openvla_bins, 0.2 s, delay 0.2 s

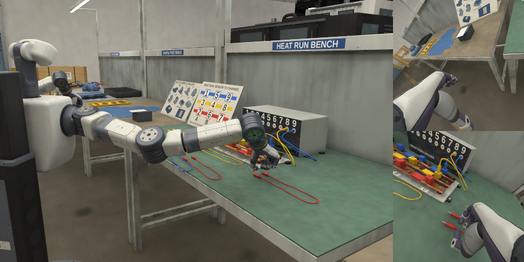R 225 143 1104, -13 90 42, 83 -13 54, 7, tips 18 31 106, 18 62 107, 7 44 74, -10 40 66, -21 39 60. L -680 -104 1747, 0 97 23, -16 23 -96, 96, tips 15 12 123, 21 -106 124, 4 -106 125, -13 -107 122, -28 -104 102. Base. Camera 1252, 0 -97 -23

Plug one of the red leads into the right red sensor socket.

129 138 135 128 128 128 18 128 128 128 128 128 128 128 128 128 128 128 128 128 128 128 128 128 128 128 128 128 255 128 128 128 128 128 128 128 128 128 128 128 128 128 128 128 128 128 128
